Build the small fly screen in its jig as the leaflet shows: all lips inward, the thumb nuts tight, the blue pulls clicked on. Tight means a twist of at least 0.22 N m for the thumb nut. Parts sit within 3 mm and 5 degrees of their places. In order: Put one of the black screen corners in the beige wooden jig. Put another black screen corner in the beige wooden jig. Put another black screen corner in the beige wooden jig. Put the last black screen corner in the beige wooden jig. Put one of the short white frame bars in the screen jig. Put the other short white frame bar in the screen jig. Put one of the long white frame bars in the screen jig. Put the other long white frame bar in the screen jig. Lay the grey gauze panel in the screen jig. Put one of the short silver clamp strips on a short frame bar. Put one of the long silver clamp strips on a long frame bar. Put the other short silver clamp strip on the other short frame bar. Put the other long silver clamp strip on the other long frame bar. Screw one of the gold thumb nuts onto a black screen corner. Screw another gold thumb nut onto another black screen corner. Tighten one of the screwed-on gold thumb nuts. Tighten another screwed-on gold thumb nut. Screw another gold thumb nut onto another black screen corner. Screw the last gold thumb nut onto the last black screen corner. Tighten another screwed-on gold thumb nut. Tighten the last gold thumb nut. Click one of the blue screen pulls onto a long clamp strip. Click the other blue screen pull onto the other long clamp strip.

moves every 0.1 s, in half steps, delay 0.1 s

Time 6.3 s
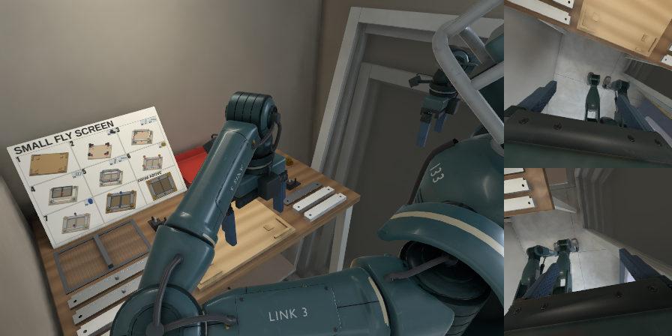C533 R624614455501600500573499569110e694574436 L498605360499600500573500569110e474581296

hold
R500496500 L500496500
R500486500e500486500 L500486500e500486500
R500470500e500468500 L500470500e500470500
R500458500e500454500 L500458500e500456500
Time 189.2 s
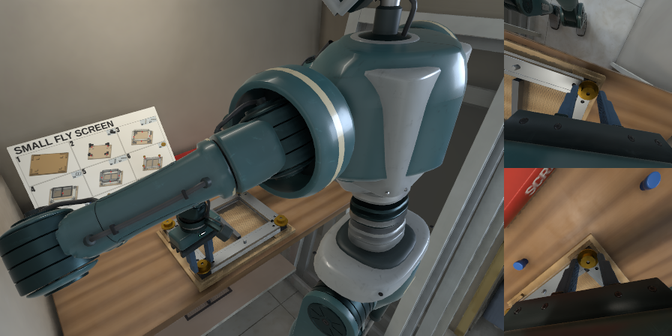C533 R486655459501600502591498541035e547574491 L464654381500600500446500416035e439573316

R499502498498374501500 L500502500501374502500
R500504500500384500482 L500504500501382502482
R500504500500426500500 L500504500500424500500
R500502500500470500500
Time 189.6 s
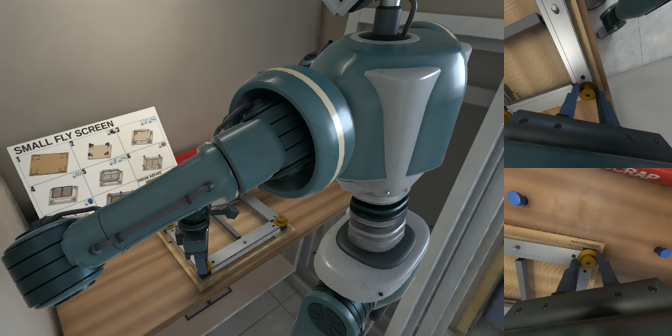C533 R486656459500600501537499593026e547572491 L464655381499600501520501402025e440575315

R500500500
R500500500500508500500 L500500500500508500500e495492503
R500500500500550500500 L500500500500550500500
R500500500500596500490 L500500500500596500490
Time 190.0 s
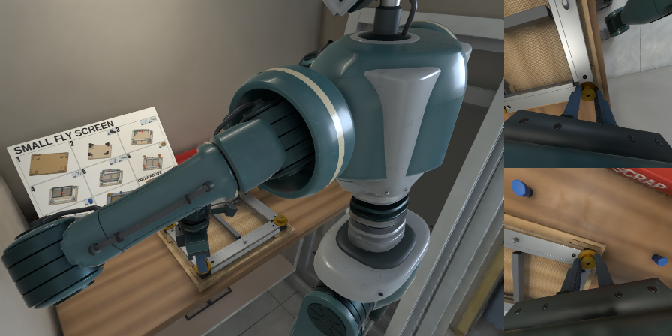C533 R486656459500600501547499588025e547572491 L464655381499600501508501400025e439574316

R500502500500620500500 L500502500500620500500
R500502500500626500500e502508499 L500502500500624500500
R500502500500626500500 L500502500500626500500
R500502500500624500500 L500502500500626500500
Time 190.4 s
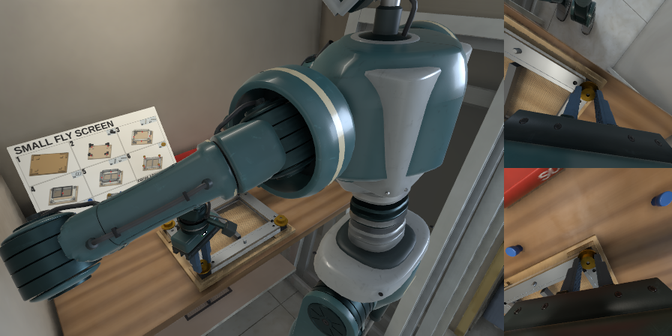C533 R486656459501600501598499519025e548574491 L464655381500600501429500430025e439573316

R500502500500624500500 L500502500500624500500e493488510
R500502500500626500500 L500502500500624500500
R500502500500626500500 L500502500500626500500
R500502500500626500500 L500502500500626500500
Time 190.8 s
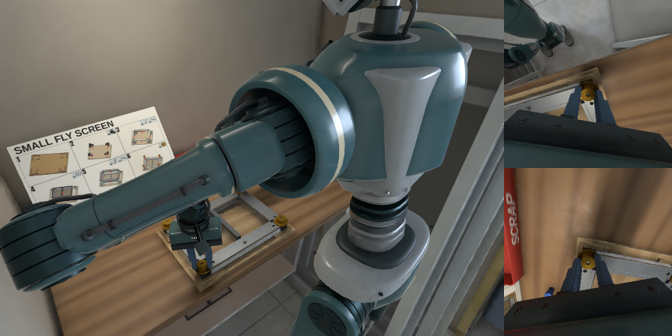C533 R486656459501600501577500436025e549578491 L464655381500600500401500512025e437571318

R498502501500626500500 L500502500500626500500
R498502501500626500500 L500502500500626500500e494490512
R498502501502626499500 L500502500500626500500
R498502501502624499500 L500502500500624500500
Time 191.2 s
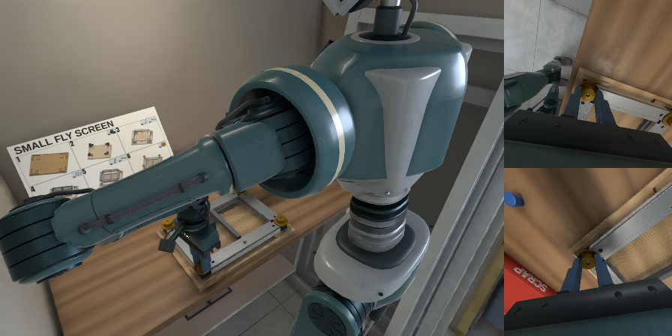C533 R486656459501600501486501401025e551582490 L464655381500600500457500590025e436569320

R498502501500624500500 L500502500500624500500
R498502501501626502500 L500502500500626500500
R498500501502626499500 L500502500500626500500e492484513
R498500501502626499500 L500502500500626500500
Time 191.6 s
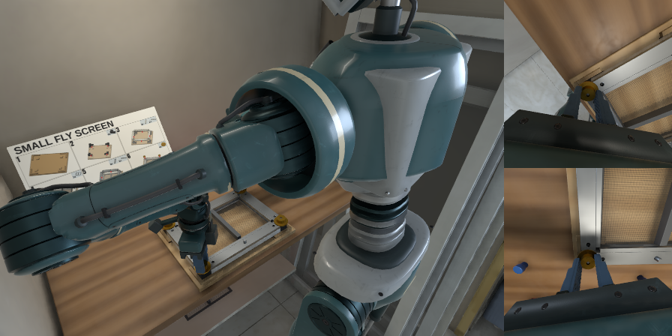C533 R486656459501600501420501440025e553587489 L464655381499600500534500594025e435567321

R498502501502624499500 L500502500500624500500
R498502501501626502500 L500502500500626500500
R498502501502626499500 L500502500500626500500
R498500501502616499500 L500502500500616500500
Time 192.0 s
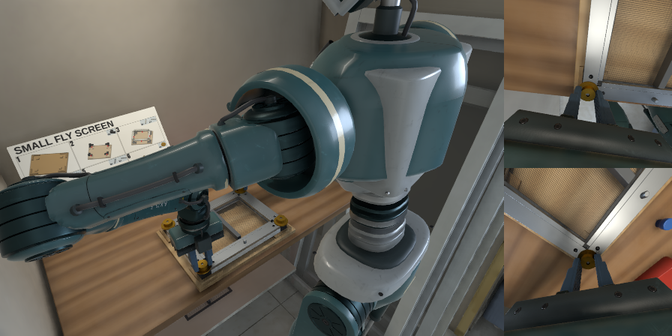C533 R486656459501600501403501525025e554592486 L464655381499600500595501532025e434564323

R498500501500576500500 L500500500500576500500
R500502500500530500500
hold
hold
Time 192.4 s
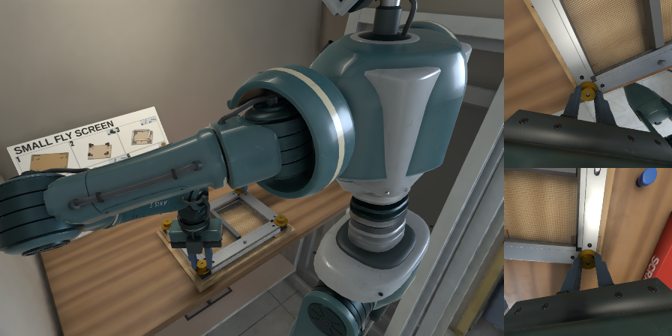C533 R486656459501600501417500556025e555594485 L464655381499600501600501499025e434563324

R500500500500500500514 L500500500500500500514
R500500500500500500510 L500500500500500500510
hold
R500500500
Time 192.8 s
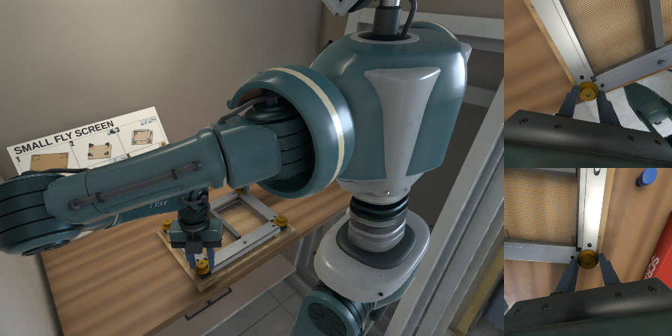C533 R486656459501600501417500556035e555594485 L464655381499600501600501499035e434563324

R500500500500492500500 L500500500500492500500
R500498500500452500500 L500498500500454500500e500500497
R498494501500410500500 L500496500500410500500
R500496500500386500500 L500496500500386500500
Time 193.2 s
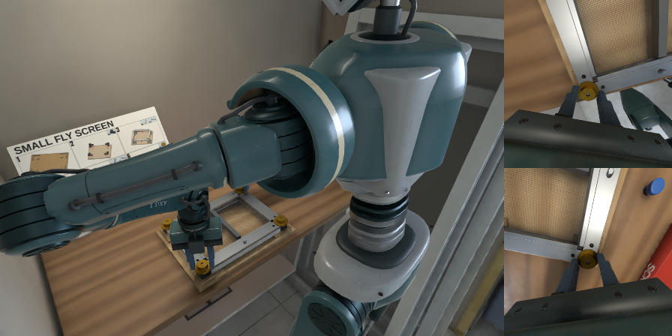C533 R486656459501600501404501526035e554592486 L464655381499600500595501531035e434564323

R500498500500382500500 L502498499500382500500
R500500500499382498500 L500500500502382499500e506510491
R500500500499382498500 L500500500500382500500
R500500500500382500500 L500500500500382500500
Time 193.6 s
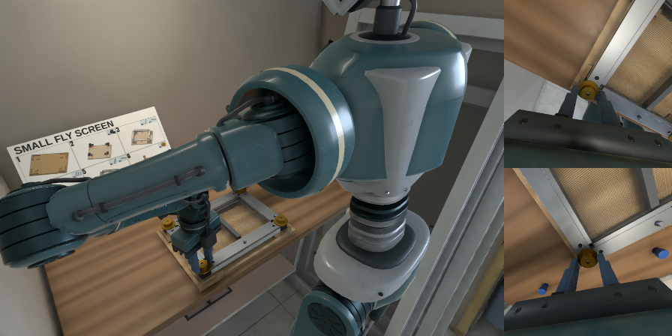C533 R486656459501600501416502445035e552587488 L464655381499600500540500592035e435566321

R500500500498382501500 L500500500500382500500
R500500500498382501500 L500500500500382500500e502504496
R500500500500382500500 L500502500500382500500
R500502500499382498500 L501502502501382502500
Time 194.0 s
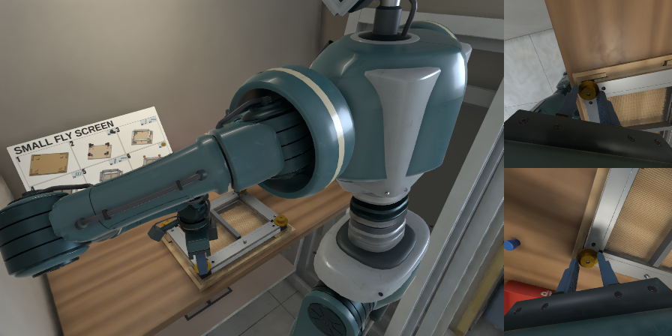C533 R486656459501600501486501401035e551583490 L464655381500600500457500590035e436568320

R500504500499390498482 L500504500500390500482
R500504500500430500500 L500504500500430500500
R500502500500472500500 L499502498500472500500
hold
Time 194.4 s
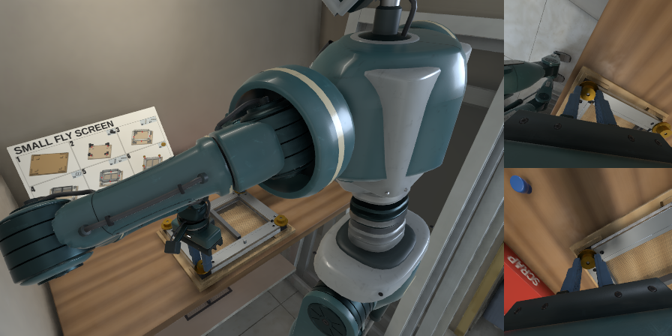C533 R486656459501600501538501407024e550581490 L464655381500600500418500557025e437570319

R500500500500508500500 L500502500500508500500
R500500500500546500492 L500502500500546500500
R500500500500588500500 L500502500500588500500
R500500500501612502500 L500502500500612500500e493488507
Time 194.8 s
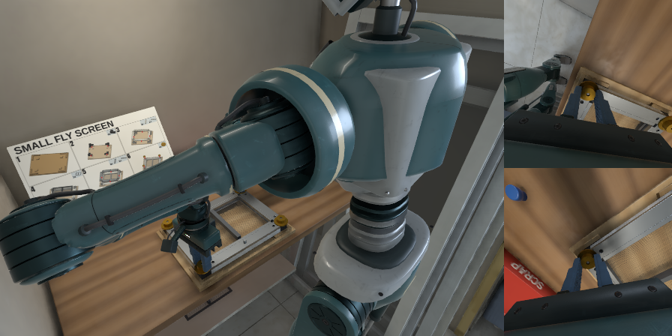C533 R486656459501600501508501400024e551582490 L464655381500600500438500579025e437569319

R500500500501616502500 L500502500500618500500
R500500500500616500500 L500502500500618500500
R498500501500618500500 L500502500500618500500
R498500501502618499500 L500502500500618500500e492486510
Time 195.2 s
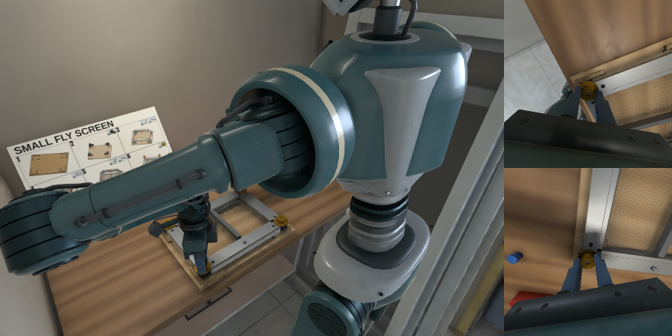C533 R486656459501600501425501434024e553587489 L464655381499600500527500596024e436567321

R498500501502618499500 L500502500500616500500
R500500500500620500500 L500502500500616500500
R500500497500614500500 L500502500500610500500
R499500498500574500500 L500502500500574500500
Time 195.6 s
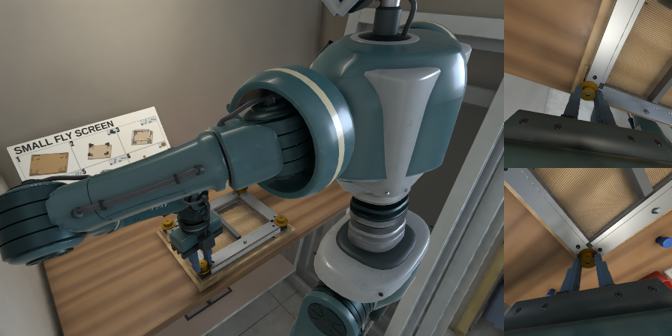C533 R486656459501600500400501499024e554591487 L464655381500600501582500557026e435565322

L500502503500532500500
hold
L500500500
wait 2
L500500500500532500500
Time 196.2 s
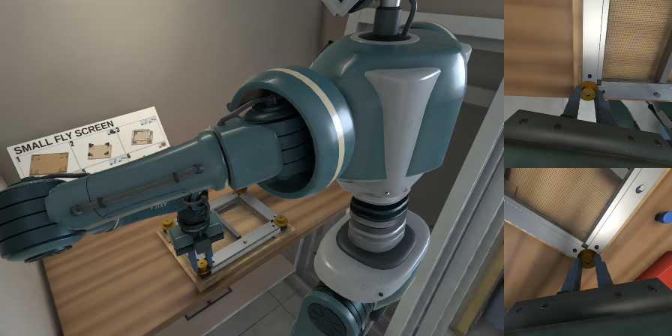C533 R486656459501600501401501510024e555592487 L464655381500600501589500545025e434565323

L500500500500558500500
L501500502500548500500e495490511
hold
L501500502500504500500
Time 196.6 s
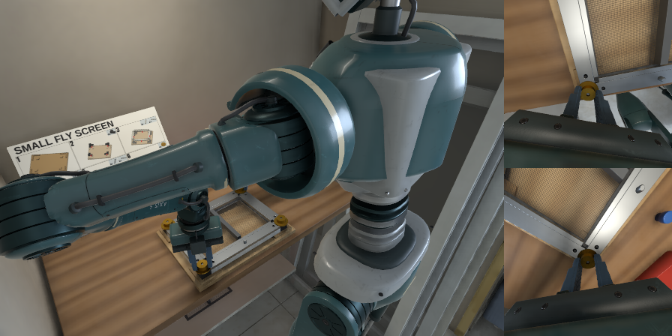C533 R486656459501600501401501510024e555592487 L464655381500600501598500519024e434563324

hold
L500500500500504500500
L500500500500530500500
L501500502500554500500
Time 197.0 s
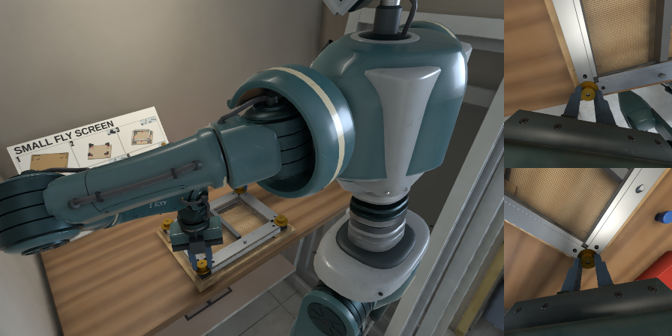C533 R486656459501600501401501510024e555592487 L464655381499600501599500515024e434563324

L501500502500542500500
hold
L500500500500508500500
hold
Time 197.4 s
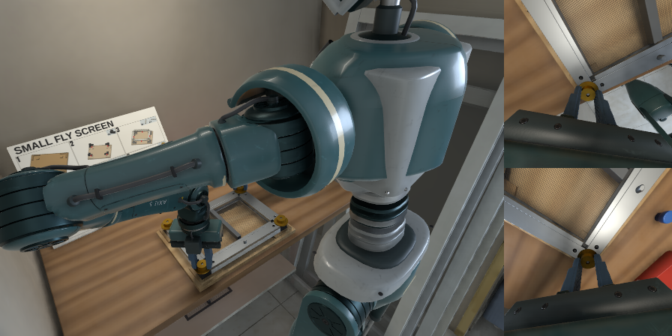C533 R486656459501600501401501511024e555592487 L464655381499600501600501492024e433563325

hold
R499500498500502500514 L500500500500502500515
R499500498500502500511 L500500500500502500511
R500502500
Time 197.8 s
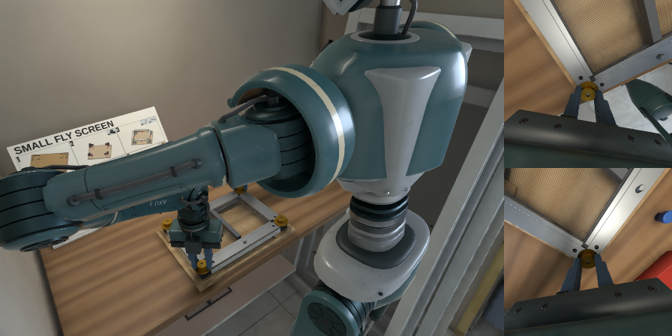C533 R486656459501600501401501511034e554592487 L464655381499600501600501491031e433563325

hold
R500496500 L500496500
R500476500 L500476500
R503458505 L500458507500494500500
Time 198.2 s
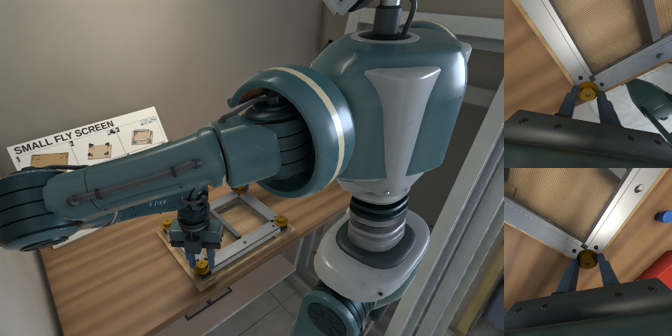C533 R486656459501600501401501511035e554591487 L464655381499600501600501491035e434562324

R525468529500498500500 L492468537500464500500
R548490557500496500500 L482490572500430500500
R565506579500494500500e574482543 L476504595500408500500e481512587
R573508586500492500500 L474504606500400500500
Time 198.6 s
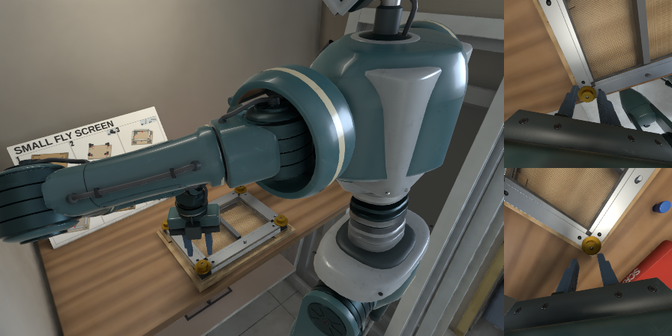C533 R492651467501600501400501510035e564588494 L462650391499600501597501524035e431562334

R577506588500492500500 L473502607500396500500
R574506585499494498500 L475502606502394499500
R560506568499496498500 L475504606500396500500
R542506549502496499500 L473504607500396500500
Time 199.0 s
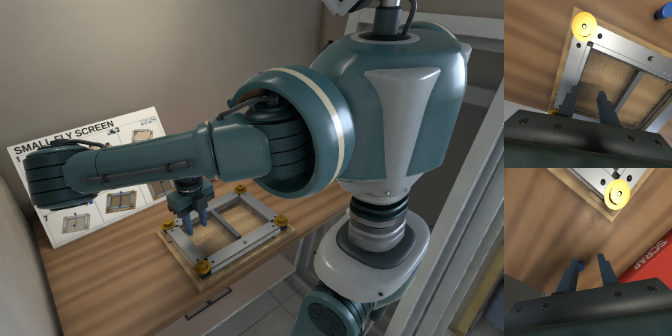C533 R508652485501600500400501505035e581584499 L456650413500600500555500584035e431567352

R523504525 L473504607501396502500e514516586
L475504606501396502500
L473502607501394502500
L475504603501398502500
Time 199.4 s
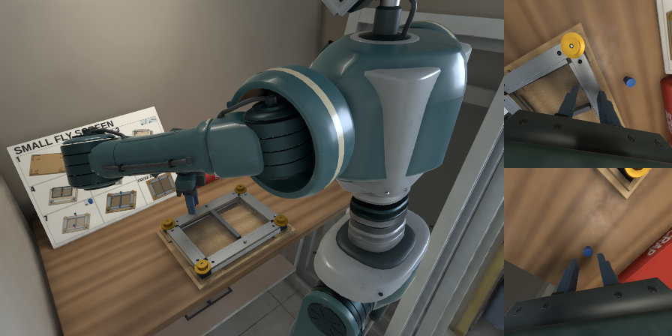C533 R512653489501600501400501503035e584584500 L451651435500600499483501599035e435571370

L477502589501414502500
L483502566501434502500
L488502535503464500500
L496502512503488500500
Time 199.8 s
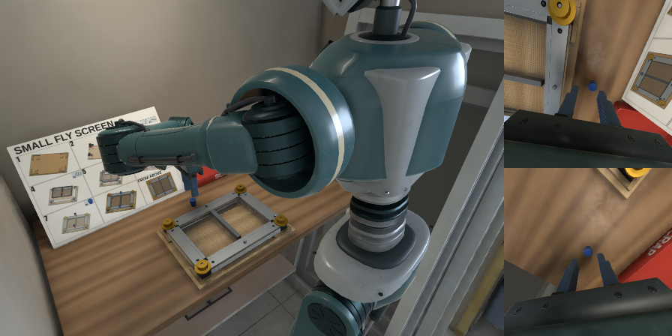C533 R512653489501600501400501503035e584584500 L446652452500600499432501574035e440574382

L498500501
hold
L499504498
L499524498
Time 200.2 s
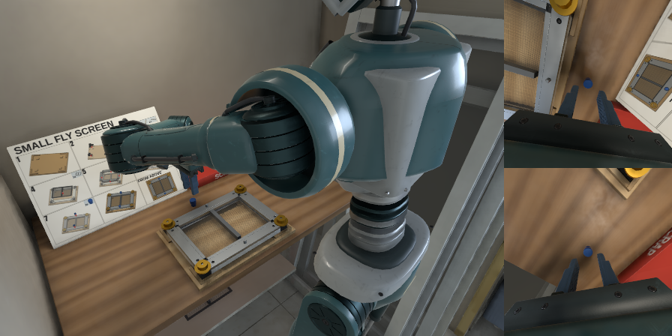C533 R512653489501600501400501503035e584584500 L446652453500600500431500573035e440574382

L499548498
L500558500498500501500
L500550500
L500532500
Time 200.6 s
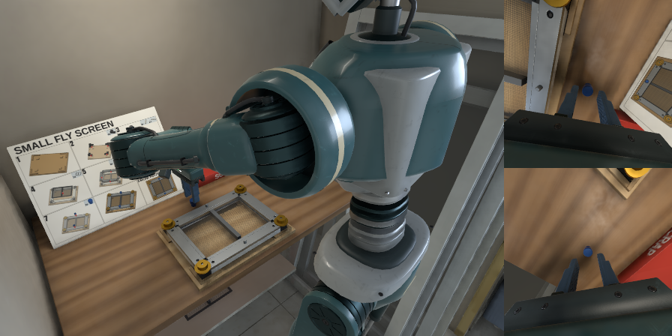C533 R512653489501600501400501503035e584584500 L446662453500600499431500573035e443579384

L500518500
hold
hold
hold
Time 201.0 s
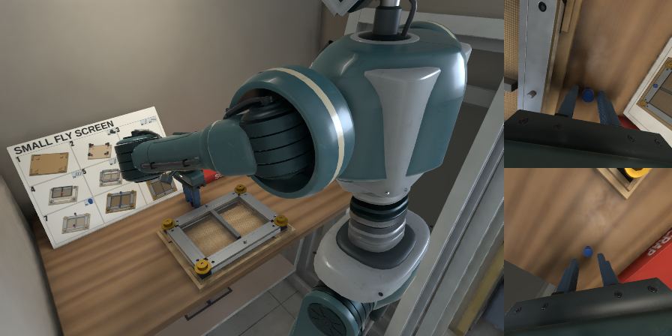C533 R512653489501600501400501503035e584584500 L446664453500600500431500573035e444581384

L500498500500500500474
hold
L500500500
hold
hold
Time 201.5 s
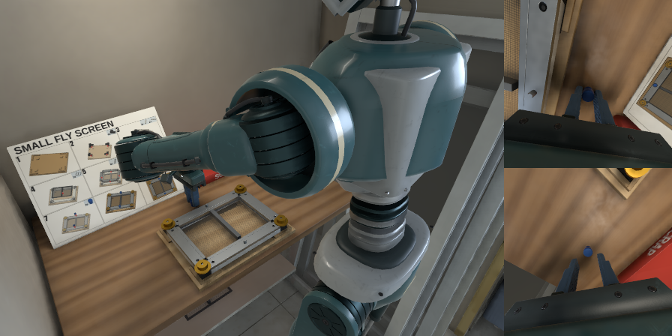C533 R512653489501600501400501503035e584584500 L446664453500600500431500573020e444580384

hold
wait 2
L500472500
L500442500
L500416497
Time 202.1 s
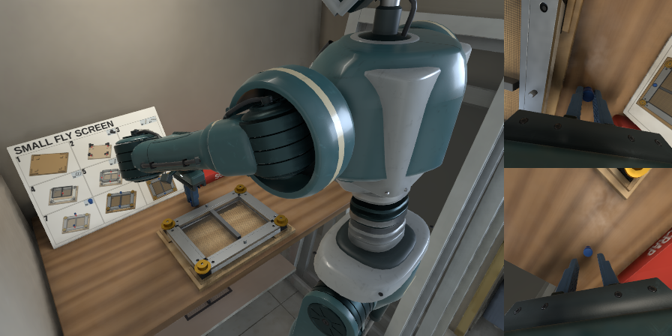C533 R512653489501600501400501503035e584584500 L446661453499600500431500573019e442577383

L509412489500500500500
L535436463
L561470437
L564496435
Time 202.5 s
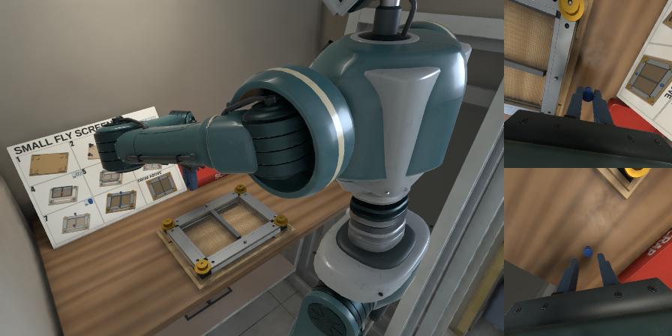C533 R512653489501600501400501503035e584584500 L451646448499600500431499573019e437571376

L549506451
L526508472
L510504490
hold
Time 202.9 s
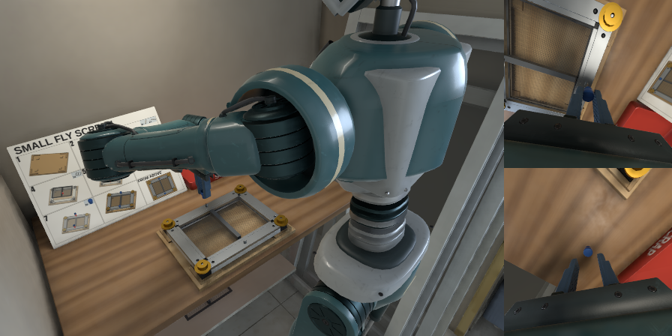C533 R512653489501600501400501503035e584584500 L459646439499600500431499573019e435571372

hold
R500524500498498501500 L502522499
R498548501 L500542497
R500560500 L499542498
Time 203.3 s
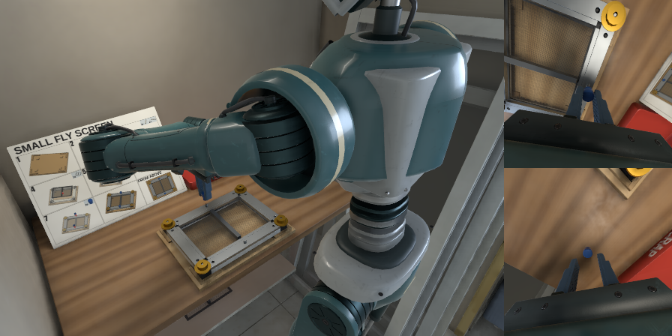C533 R512657489501600500400501502035e584585499 L460650439499600500431500573019e436573372

R500552500 L498524501
R500534500 L501516502
R500516500 L500516500
R500506500 L500510500
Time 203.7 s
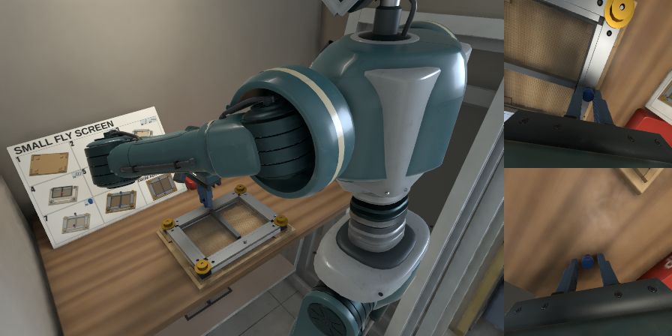C533 R512665489501600500400501502035e583589497 L460654439499600500431500573019e437575373

Le500496503
hold
R500500500500500500475
hold
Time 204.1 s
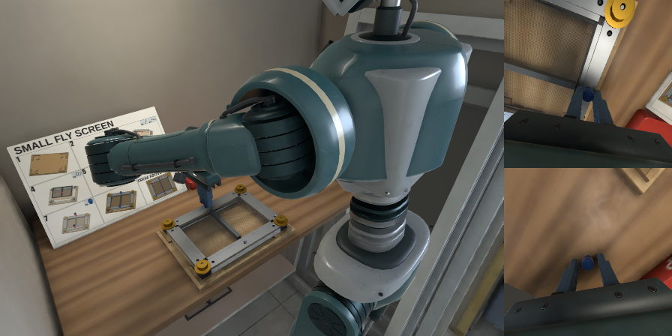C533 R512665489501600500400501502033e583589497 L460654439499600500431500573019e437574373

hold
hold
hold
hold
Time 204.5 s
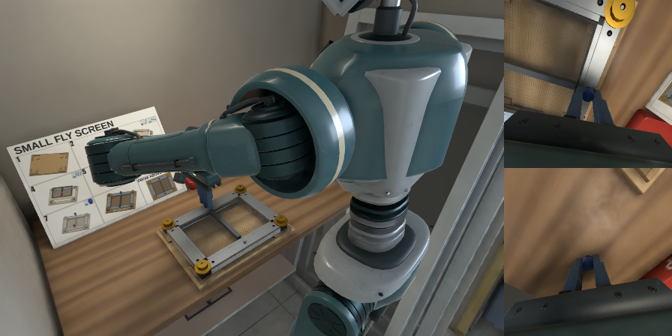C533 R512665489501600501400501502019e583589497 L460654439499600500431500573019e437574373

hold
hold
L500500500
L500494500
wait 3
L500494500500500500515
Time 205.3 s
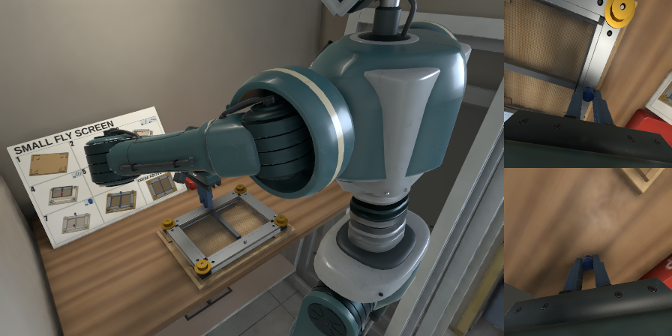C533 R512665489501600500400501502019e583589497 L460654439499600500431500573019e436574373

R500500500 L500496500500500500511
hold
hold
R500484500 L500488500
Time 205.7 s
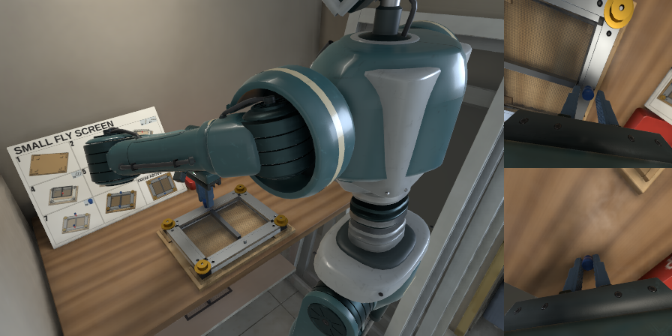C533 R512665489501600500400501502019e583589497 L460654439499600500431500573030e436574373

R500456500 L500464500
R499426498 L481458487
R496408491 L447474464
R491418463e491470511 L414492441
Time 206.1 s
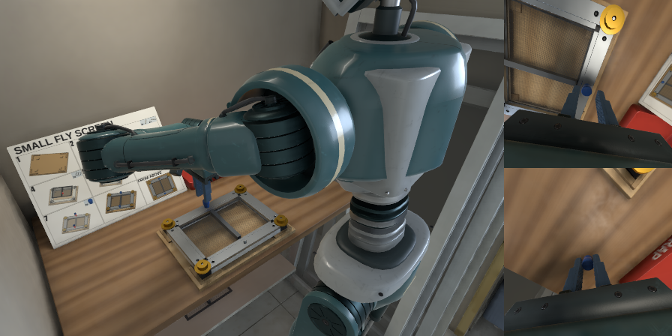C533 R511652488500600501400500502019e584584500 L455647436499600500431499573030e434570368

R481448421e467488501 L397498431
R472478388 L389498426
R468496375 L390498424
R469504370 L390498424
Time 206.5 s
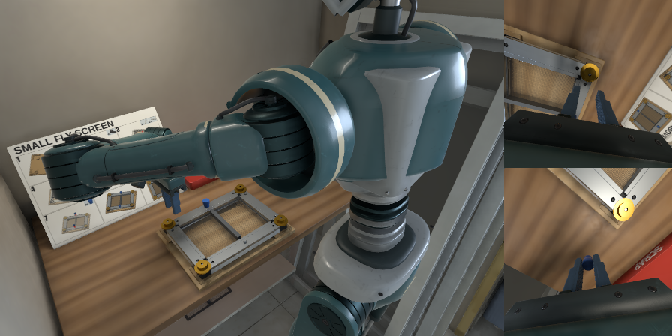C533 R506645468501600501400501503019e575585498 L433647420499600500431500573030e431567350

R469506370 L391498425
R468504371 L402498434
R468504371 L421498448500500500500
R468504371 L451500466
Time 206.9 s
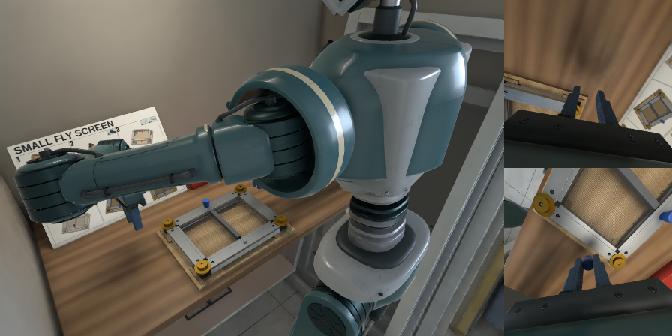C533 R499646438500600501400500503019e557592488 L412646406500600500431500573030e431566339

R469506370 L478500483
R469504370
R469504373
R473504385
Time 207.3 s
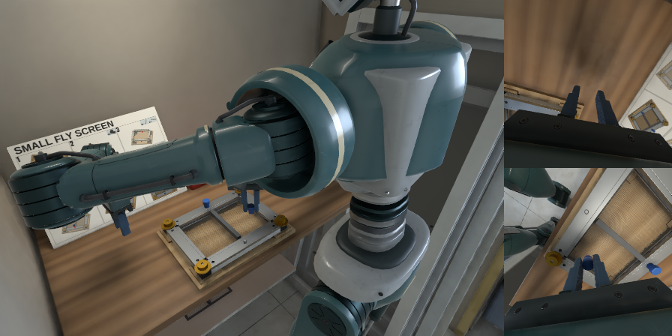C533 R492647411500600501400500503019e540597471 L410646404500600500431500573030e431565338

R478502410
R487502443
R493500476
R498500494498502501500
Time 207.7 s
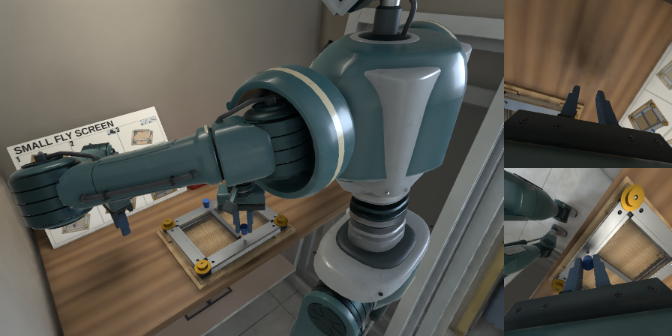C533 R490647401500600501400500503019e534598461 L410646404499600500431500573030e431565338

hold
R501500502500500500500
hold
R500504503
R500522500
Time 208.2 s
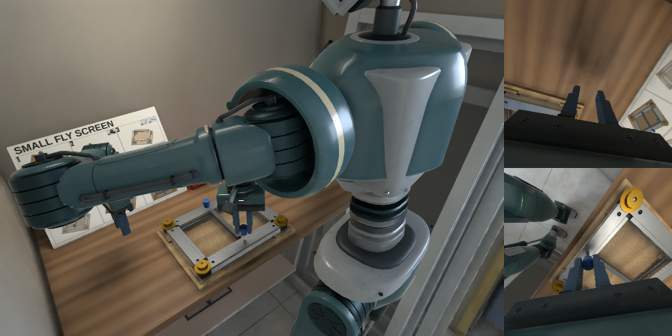C533 R490647401500600501400500503019e534598461 L410646405499600500431500573030e431565338

R500540500502500499500
R500538500
R500526500
R500518500
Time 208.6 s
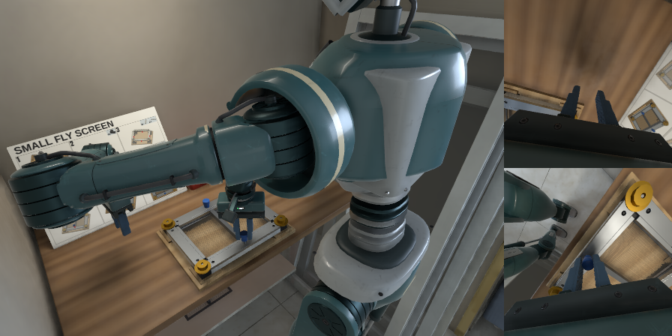C533 R490654401501600501400500503019e535600460 L410646405499600500431500573030e431565338

R500516500
R500510500
hold
hold
